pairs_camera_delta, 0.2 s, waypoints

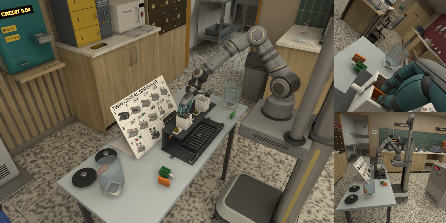R 83 23 1166, -7 92 39, -70 23 -68, 5, tips 13 31 104, 18 47 106, 3 49 105. Base. Camera 887, -1 -82 -57

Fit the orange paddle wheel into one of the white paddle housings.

position x=+0 y=+0 z=+1 grip=+12 thumb thumb_x=+0 thumb_y=-8 thumb_z=+0 index index_x=+0 index_y=+5 index_z=-1 middle middle_x=+0 middle_y=+3 middle_z=+0 | base forward=+0 left=+0 turn_left=+0.0
